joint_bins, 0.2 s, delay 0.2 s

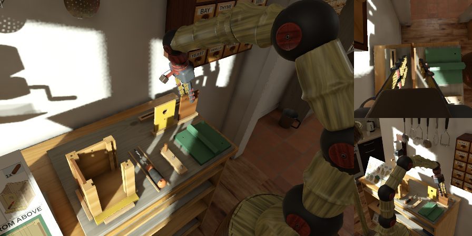R joints 14 7 35 79 -24 61 102, 575 -242 159, -9 -35 -93, -97 24 0, 36. Torso joints 123. Base. Camera 169 435 739, 41 -62 -67, -78 -62 10

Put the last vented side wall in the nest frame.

128 128 128 128 128 128 128 0 128 128 128 128
